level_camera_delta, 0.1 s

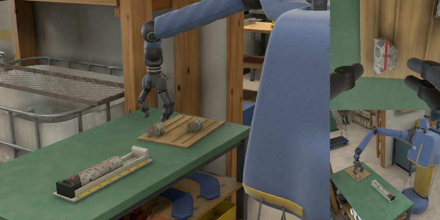R -57 690 2189, 1 100 0, 86 -1 -51, 66, tips 0 -45 176, 15 44 178, -15 44 178. Base. Camera 1644, -1 29 96, 100 3 0

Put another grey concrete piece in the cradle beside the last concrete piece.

R502507504501500500501t500500500i500500500m500500500 B500500500
